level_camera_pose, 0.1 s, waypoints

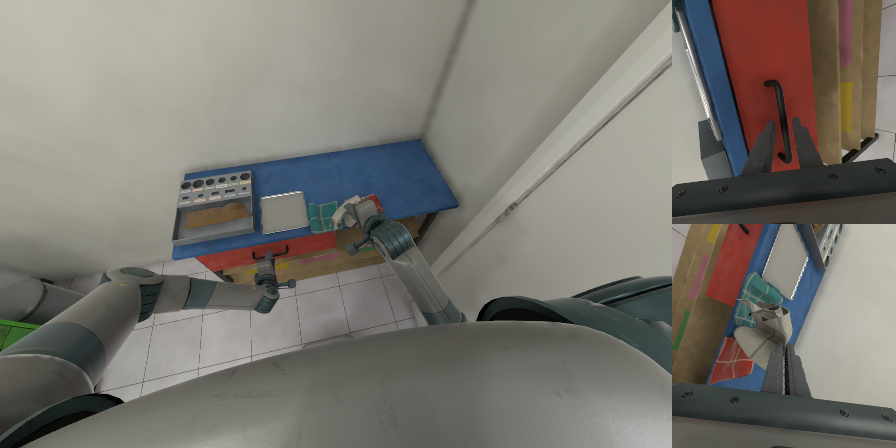R 44 631 450, -34 56 75, -34 -82 46, 4. L -268 906 400, -18 57 80, 13 82 -56, 28. Base. Head -12 58. Camera 1607, 0 85 53, 100 0 0
R511658363466556575466418546004 L433727350482557580513582444028 B500500500 E500500

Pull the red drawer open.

R511658363466556576466418545006 L432728353482558579513582443028 B501500500 E499499
